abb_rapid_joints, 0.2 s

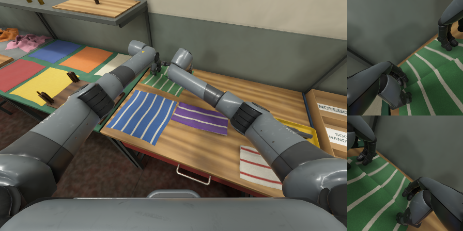R joints 58 16 -51 61 19 -75 70, 737 -56 797, 2 0 -100, 94 -33 2, 43, tips 17 17 123, 26 77 125, 6 77 124, -13 40 65. L joints 68 18 -49 36 55 -47 8, 804 106 795, 2 -1 -100, -94 34 -3, 27, tips 18 -30 121, 26 -73 124, 6 -73 123, -13 -40 63. Torso joints 560. Base. Head 0 55. Camera 121 0 1304, 58 0 -82, 0 -100 0
T_ROB_R: MoveAbsJ [57.6,15.9,-51.1,60.9,18.5,-74.9,70.5], vmax, fine, tool0;
T_ROB_R: g_MoveTo 43.4;
T_ROB_R: Set_thumb [16.9,17.3,123.3];
T_ROB_R: Set_index [26.3,77.2,124.7];
T_ROB_R: Set_middle [5.6,77.2,124.1];
T_ROB_R: Set_ring [-13.1,40.0,64.7];
T_ROB_L: MoveAbsJ [67.7,17.8,-48.6,36.2,54.9,-47.4,7.7], vmax, fine, tool0;
T_ROB_L: g_MoveTo 27.2;
T_ROB_L: Set_thumb [17.7,-29.6,121.4];
T_ROB_L: Set_index [26.0,-73.4,124.1];
T_ROB_L: Set_middle [5.6,-73.1,123.0];
T_ROB_L: Set_ring [-13.2,-40.4,62.5];
Set_torso [560.3];
Set_base [0.0,0.0,0.0];
Set_head [-0.1,55.0];

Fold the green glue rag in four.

T_ROB_R: MoveAbsJ [57.8,15.6,-51.5,59.7,18.4,-74.1,70.5], vmax, fine, tool0;
T_ROB_R: Set_thumb [16.8,16.9,123.4];
T_ROB_R: Set_index [26.7,77.0,124.7];
T_ROB_R: Set_ring [-13.1,40.6,66.5];
T_ROB_L: MoveAbsJ [68.6,16.4,-48.9,33.1,55.8,-46.2,6.3], vmax, fine, tool0;
T_ROB_L: g_MoveTo 45.9;
T_ROB_L: Set_thumb [16.9,-14.4,123.8];
T_ROB_L: Set_index [26.1,-77.6,124.5];
T_ROB_L: Set_middle [5.6,-76.8,124.3];
T_ROB_L: Set_ring [-13.2,-40.4,66.6];
